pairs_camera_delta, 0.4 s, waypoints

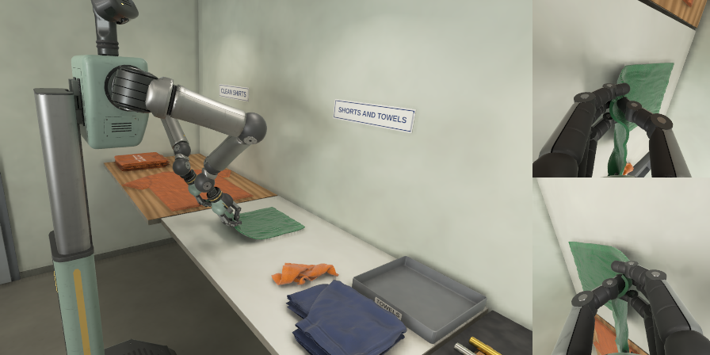R -126 180 1438, 46 69 55, -68 68 -27, 0, tips 0 -1 142, 23 -4 143, 0 13 149, -23 -4 142. L -263 114 1631, 45 69 57, 70 -67 25, 0, tips 0 3 142, 23 2 143, 0 -13 148, -23 2 143. Base. Camera 722, 5 -95 -30

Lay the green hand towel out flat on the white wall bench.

R: position x=-39 y=+51 z=-10 rotation rx=-1.9 ry=-1.1 rz=+3.3 thumb thumb_x=+0 thumb_y=+11 thumb_z=-6 index index_x=+0 index_y=+0 index_z=+0 middle middle_x=+0 middle_y=-19 middle_z=-8 ring ring_x=+0 ring_y=-1 ring_z=+0 | L: position x=-39 y=+51 z=-9 rotation rx=-2.4 ry=-1.1 rz=+2.9 thumb thumb_x=+0 thumb_y=-11 thumb_z=-6 index index_x=+0 index_y=+0 index_z=+0 middle middle_x=+0 middle_y=+16 middle_z=-7 ring ring_x=+0 ring_y=+1 ring_z=-1 | base forward=+0 left=+0 turn_left=+0.0
